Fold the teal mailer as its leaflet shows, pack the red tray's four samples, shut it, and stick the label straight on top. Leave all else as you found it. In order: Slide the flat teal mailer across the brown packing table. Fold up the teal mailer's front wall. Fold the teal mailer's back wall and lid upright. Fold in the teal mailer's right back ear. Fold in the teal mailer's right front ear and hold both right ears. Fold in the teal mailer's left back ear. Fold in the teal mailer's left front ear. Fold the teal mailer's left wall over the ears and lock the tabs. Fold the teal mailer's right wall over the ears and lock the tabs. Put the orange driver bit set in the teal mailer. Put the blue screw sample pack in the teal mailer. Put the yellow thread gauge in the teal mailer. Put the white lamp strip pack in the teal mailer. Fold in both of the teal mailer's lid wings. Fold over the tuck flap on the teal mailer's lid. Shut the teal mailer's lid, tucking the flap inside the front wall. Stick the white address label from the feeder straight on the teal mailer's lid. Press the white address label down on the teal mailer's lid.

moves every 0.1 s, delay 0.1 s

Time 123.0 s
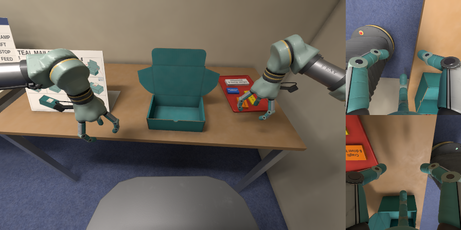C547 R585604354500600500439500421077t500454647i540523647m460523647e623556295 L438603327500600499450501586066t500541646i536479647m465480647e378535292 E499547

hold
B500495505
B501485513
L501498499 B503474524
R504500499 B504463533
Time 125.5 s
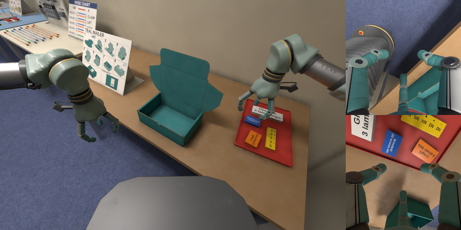C547 R585603354500600500439501421077t500454647i540523647m460523647e624556295 L438603327500600499450501586066t500541646i536479647m465480647e378535292 E499547

hold
hold
hold
R506504483
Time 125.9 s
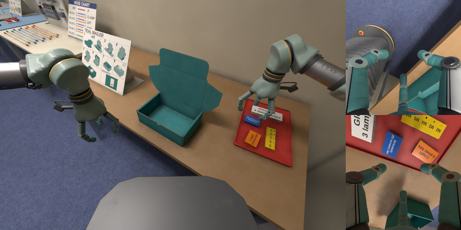C547 R585604354500600500439500421077t500454647i540523647m460523647e623556295 L438602327500600499450501586066t500541646i536479647m465480647e377534292 E499547

R514511467500501500500
R521516453
R521516452
R515511465500501500500
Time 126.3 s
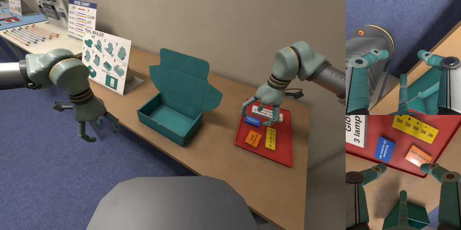C547 R589607344500600501438501421077t500454647i540523647m460523647e631558285 L438602327500600499450501586066t500541646i536479647m465480647e377534291 E499547

R507506480
hold
hold
hold
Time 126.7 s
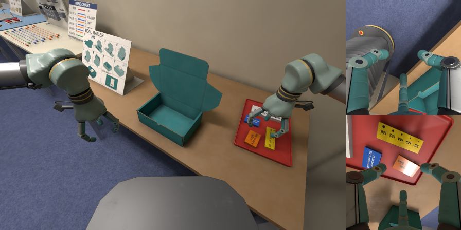C547 R592610338500600500438501422077t500454647i540523647m460523647e633559281 L438602328500600499450501586066t500541646i536479647m465480647e377535292 E499547

R500498499
R500510500500501500500t500501500i499500500m501500500
R498532501500503500500
R497547502500504500500
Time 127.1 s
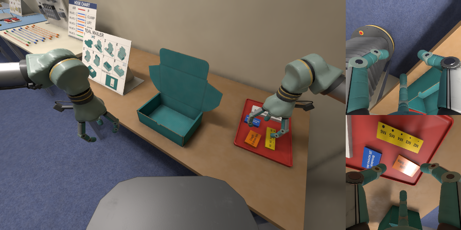C547 R592610338500600500437500422077t500454647i540523647m460523647e633559281 L438602328500600499450501586066t500541646i536479647m465480647e377535292 E499547

R497547502500504500500
R498537501
R499528500
R500520499
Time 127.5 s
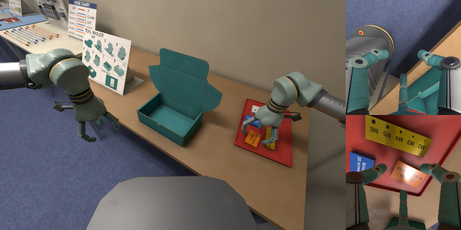C547 R591626339500600500434500425076t500454647i540523647m460523647e632568281 L438602328500600499450501586066t500541646i536479647m465480647e377535292 E499547

R500511498
hold
hold
Rt500502500i498499500m502499500
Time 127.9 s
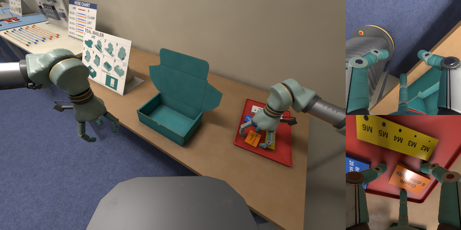C547 R591630339500600500434500425075t500454647i540523646m460523647e632569281 L438602328500600499450501586066t500541646i536479647m465480647e378535292 E499547

Rt500506499i493496499m507496499
Rt500508499i490495499m510495499
Rt500507499i490495499m510494499
Rt500506499i492496499m509495499
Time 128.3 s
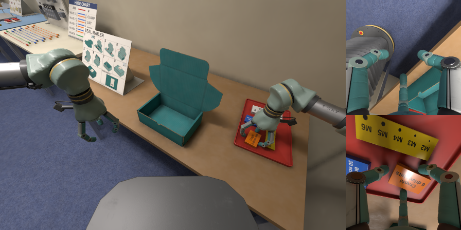C547 R591630339500600500434500425060t500462646i533519645m467519646e632569281 L438602328500600499450501586066t500541646i536479647m465480647e378535292 E499547

Rt500506499i493496499m507496499
Rt500506499i493496499m507496499
Rt500505499i493496499
Rt500504500i493496499m507496499
Rm507497499
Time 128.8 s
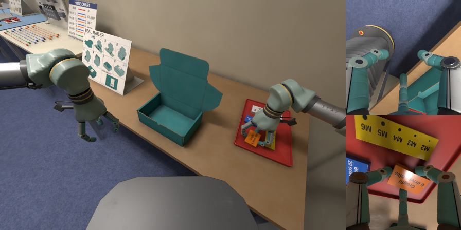C547 R591630339500600500434500425052t500467646i530517645m470517645e632569281 L438602328500600499450501586066t500541646i536479647m465480647e378535292 E499547

Ri493497499
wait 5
R501499499
R501494499
R501485499
R500474499
R499463499
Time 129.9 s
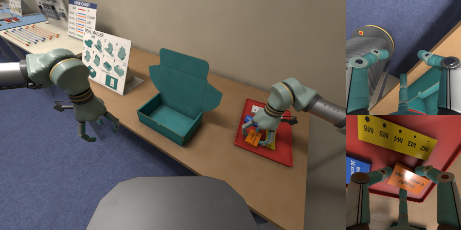C547 R591627339500600500434500425052t500467646i530517646m470517646e632567281 L438602328500600499450501586066t500541646i536479647m465480647e377535292 E499547

R499455498
R499459499
R499473499
hold
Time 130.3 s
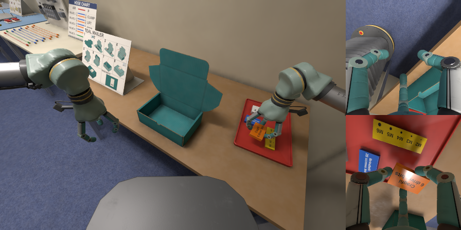C547 R591615339500600500434501425052t500467646i530517646m470517646e633563281 L438602328500600499450501586066t500541646i536479647m465480647e377535292 E499547

hold
R500498499
hold
R499496498i492497498
R494483494m508498498
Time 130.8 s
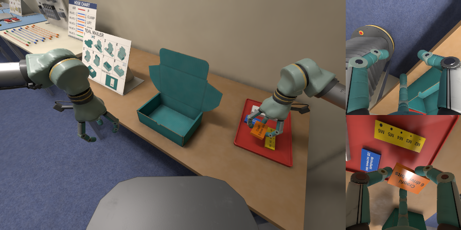C547 R591614339500600500434500425052t500467646i530517646m470517646e633561282 L438602328500600499450501586066t500541646i536479647m465480647e377535292 E499547

R487471487500499500500
R474470476500498500500
R463480464
R454489456500498500500
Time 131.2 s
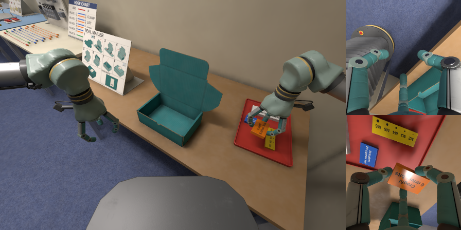C547 R585606332500600500435501424052t500467646i530517646m470517646e633558282 L438602328500600499450501586066t500541646i536479647m465480647e377535292 E499547

R451493454
R450494459500498501500
R450495469499498501500
R449496487
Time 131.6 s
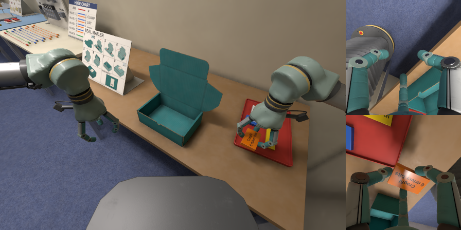C547 R568604319500600501437501423052t500467646i530517646m470517646e629560287 L438602328500600499450501586066t500541646i536479647m465480647e378535292 E499547

R447497506499498500500
R446497522i492498498
R445498532500498500500
R445498537
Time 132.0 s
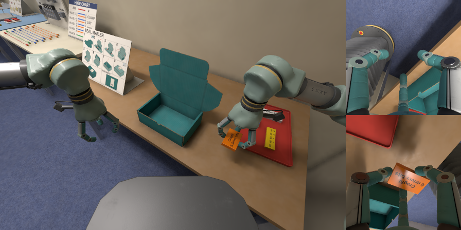C547 R551603324500600500438500421052t500467646i530517646m470517646e615561302 L438602328500600499450501586066t500541646i536479647m465480647e378535292 E499547

R445498539500498501500
R446497539
R446497539500498500500
R446497539501498500500
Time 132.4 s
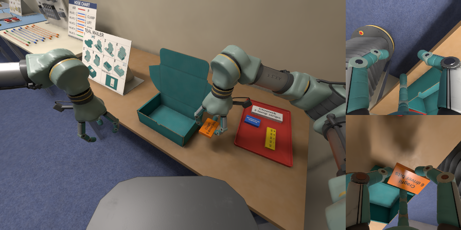C547 R533603337500600499440499420052t500467646i530517646m470517646e598559315 L438602327500600499450501586066t500541646i536479647m465480647e378534292 E499547

R446498539
R447499538501498501500
R450503536
R459513530
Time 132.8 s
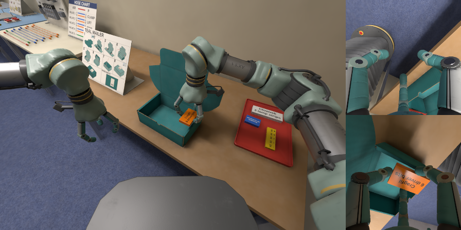C547 R515603350500600499441499419052t500467646i530517646m470517646e579557323 L438602327500600499450501586066t500541646i536479647m465480647e378534291 E499547

R469526523501499500500e462517506
R483542514e476531501
R492552507
R499552502
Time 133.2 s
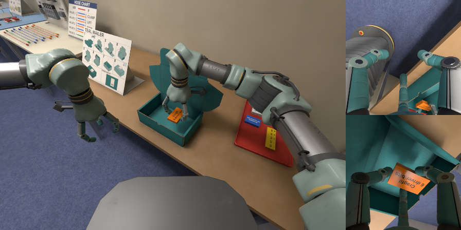C547 R507615357501600499442500418052t500467646i530517646m470517646e569564324 L438602327500600499450501586066t500541646i536479647m465480647e378534291 E499547

R501545500
R501533499e499519496
R501523498e499510498
R501512498
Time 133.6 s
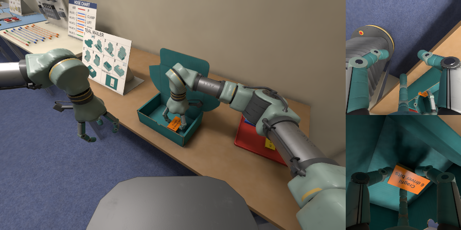C547 R507628357500600499442500418052t500467646i530517646m470517646e568572322 L438602327500600499450501586066t500541646i536479647m465480647e378534291 E499547

hold
R501501499
hold
R501499499
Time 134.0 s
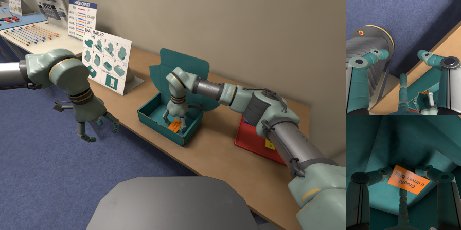C547 R507630357500600500442500418052t500467646i530517646m470517646e568572322 L438603327500600499450501586066t500541646i536479647m465480647e378534291 E499547

hold
hold
hold
R502498499
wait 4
R501499499t500502499i496499499m504499499
Rt500501500i499500500m501500500
Rt500498500i501501500m499501500
Rt500497500i502501500m498501500
Rt500496500i503502500m497502500
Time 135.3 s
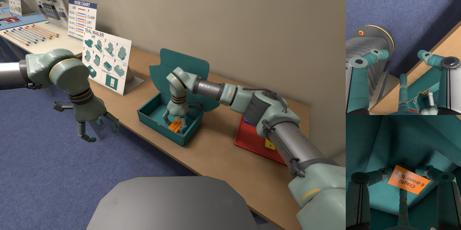C547 R507630357500600500442500418054t500466646i531518646m469518646e569573322 L438603327500600499450501586066t500541646i536479647m465480647e378534291 E499547

Rt500496500m497502500
hold
Rt500499500m498501500
Rm498501500
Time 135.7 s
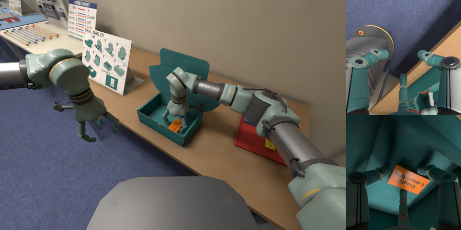C547 R507630357500600500442500418062t500462646i534520646m466520646e569573322 L438603327500600499450501586066t500541646i536479647m465480647e378534291 E499547

hold
R501487499t500496500i503501500m495503500
R500466499m495503501
R501446498t500493501i505503501m494503501
R502436497501501500500m497502501
R508440492500503500500m499501500
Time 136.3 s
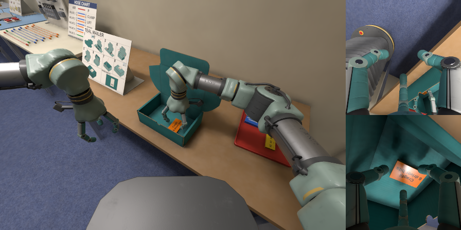C547 R507619357500600500442500418072t500457646i537521646m460523647e569563324 L438603327500600499450501586066t500541646i536479647m465480647e378534291 E499547

R516450486500507500500t500498500i502501500
R528466478500512500500
R540481470500517500500
R549492463500520500500
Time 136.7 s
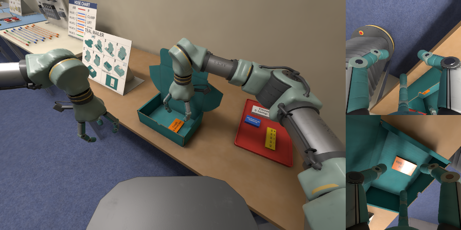C547 R511605354500600500437501422076t500454647i540523647m460523647e574556324 L438603327500600499450501586066t500541646i536479647m465480647e378534291 E499547

R554497460499522500500
R555499458499522500500
R555500458499523500500e555516473
R555500458499523500500
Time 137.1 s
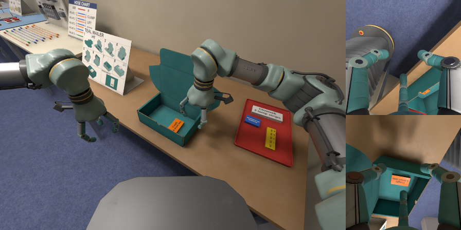C547 R530603340500600501419500442076t500454647i540523647m460523647e597560315 L438602327500600499450501586066t500541646i536479647m465480647e378535291 E499547

R555500459499523500500
R555500459500523500500
R555500459499523500500
R554501466499523500500
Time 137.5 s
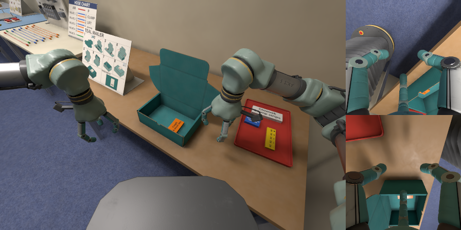C547 R545603328500600500407500462076t500454647i540523647m460523647e610563307 L438603327500600499450501586066t500541646i536479647m465480647e378535292 E499547

R553501478499523499500
R550502498500523499500
R547504518500522499500
R545505535500523500500
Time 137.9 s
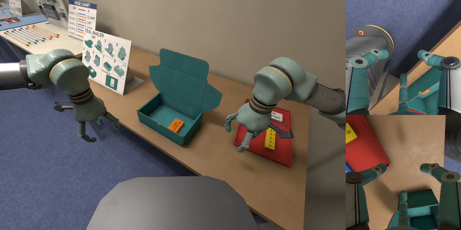C547 R565604321500600500400500492076t500454647i540523647m460523647e626564290 L438603328500600499450501586066t500541646i536479647m465480647e377535292 E499547

R544506545500523500500
R544506549500523500500
R543506550500523499500
R543505550500522499500
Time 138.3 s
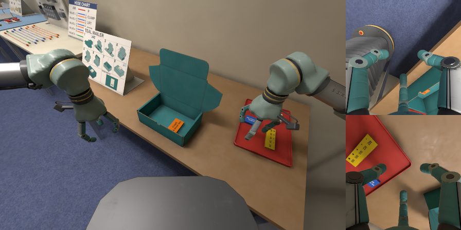C547 R577606333500600500401500515076t500454647i540523647m460523647e629564287 L438603328500600499450501586066t500541646i536479647m465480647e378535292 E499547

R543505551501522499500
R543505551501523500500
R543506551501523499500
R535505541501519499500e485495519
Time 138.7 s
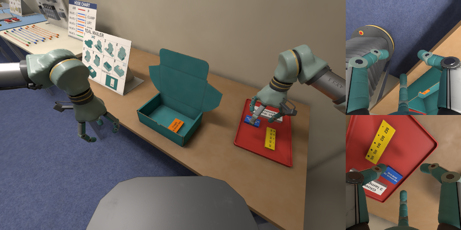C547 R594609352499600499410500543076t500454647i540523647m460523647e625563292 L438603328500600499450501586066t500541646i536479647m465480647e377535292 E499547

R522502525501512499500
R509499511
hold
hold
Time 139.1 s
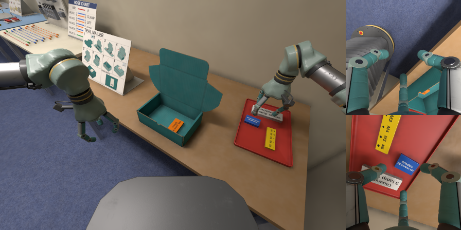C547 R602610360500600499416500555076t500454647i540523647m460523647e623562294 L438602327500600499450501586066t500541646i536479647m465480647e377534291 E499547

hold
R499499499
hold
R498499499
R497499499
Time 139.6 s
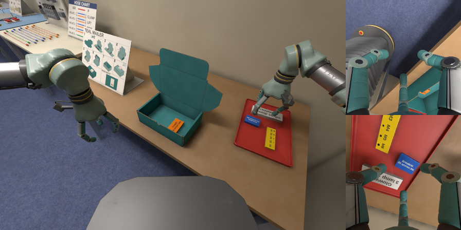C547 R601610361500600500416500555076t500454647i540523647m460523647e623562294 L438602327500600499450501586066t500541646i536479647m465480647e377534292 E499547

hold
hold
hold
hold
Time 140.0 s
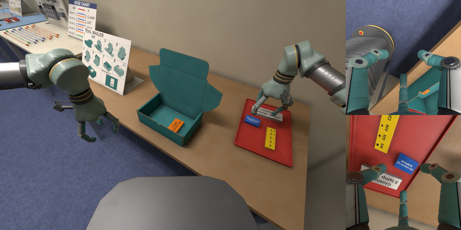C547 R601610361500600500416500555076t500454647i540523647m460523647e623562295 L438602327500600499450501586066t500541646i536479647m465480647e377534292 E499547

R498521500
R496541501
R495551501
R496543501
R498532500
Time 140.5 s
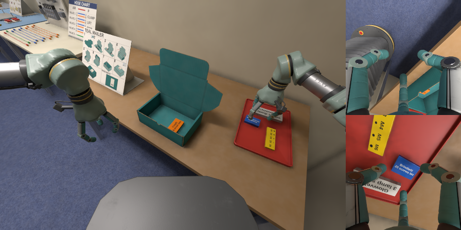C547 R600620361500600499416500555076t500454647i540523647m460523647e622568295 L438602328500600499450501586066t500541646i536479647m465480647e377534292 E499547

R499524499
R500515498
hold
hold
